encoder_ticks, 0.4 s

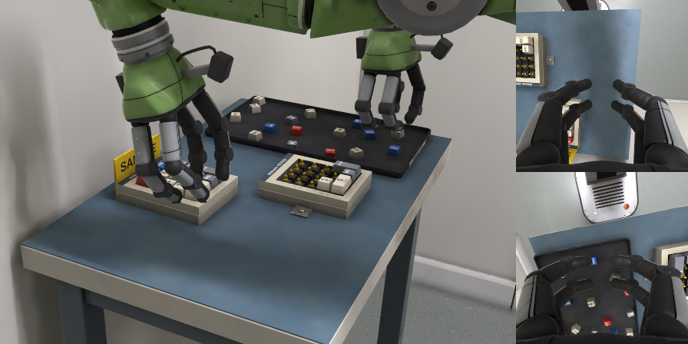R joints -13 -28 49 84 126 145 56, 355 -119 55, -14 4 -99, 16 99 1, 24, tips 18 -20 130, 18 20 130, -18 20 130, -18 -20 130. L joints 9 2 61 32 121 151 19, 478 251 102, -31 -11 -95, -2 99 -11, 30, tips 18 23 146, 18 -23 147, -18 -23 147, -18 23 147. Torso joints 824. Base. Camera 126 841 452, 38 -81 -44, -90 -44 2
1904,1724,2602,2999,3487,3696,2681,24,18,-20,130,18,20,130,-18,20,130,-18,-20,130,2156,2072,2746,2410,3422,3765,2261,30,18,23,146,18,-23,147,-18,-23,147,-18,23,147,824,0,0,2048

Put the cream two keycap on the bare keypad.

2064,1703,2577,3009,3509,3635,2599,24,18,-20,130,18,20,130,-18,20,131,-18,-20,131,2156,2071,2746,2409,3422,3765,2261,29,18,23,146,18,-23,147,-18,-23,147,-18,23,147,823,0,0,2048
